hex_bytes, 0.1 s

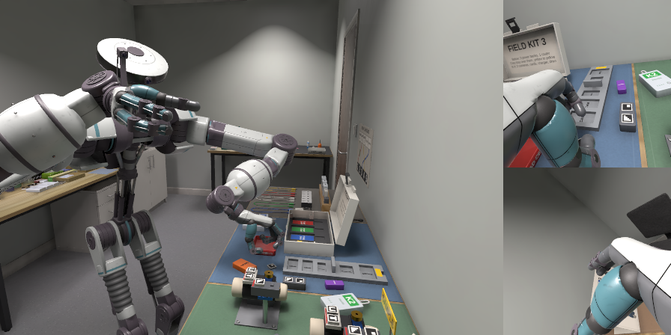R -136 32 604, 97 18 -15, -18 13 -98, 119, tips 21 -14 152, 30 130 154, 6 130 155. L 62 539 1028, 27 93 -26, -93 18 -32, 21, tips 24 -29 133, 25 -87 135, 9 -54 93. Base. Camera 626, 0 22 97, 100 0 0

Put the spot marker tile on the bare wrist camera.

8008008008008008000008008008008008008008008008007807BF82F7D77A2732D21800800800800800800800800800800800800
